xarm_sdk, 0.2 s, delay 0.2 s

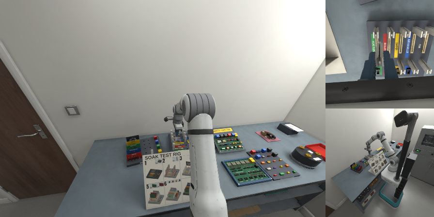R 635 -68 195, 0 1 -100, 100 -3 0, 13. Base. Camera 13 136 791, 86 -13 -49, -15 -99 0
arm.set_servo_cartesian([635.2, -68.1, 194.8, 180.0, -0.3, 88.5])
arm.set_gripper_position(97)
base.move(0.0, 0.0, 0.0)

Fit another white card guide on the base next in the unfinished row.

arm.set_servo_cartesian([651.4, -153.0, 152.5, 179.7, 0.0, 84.8])
arm.set_gripper_position(0)
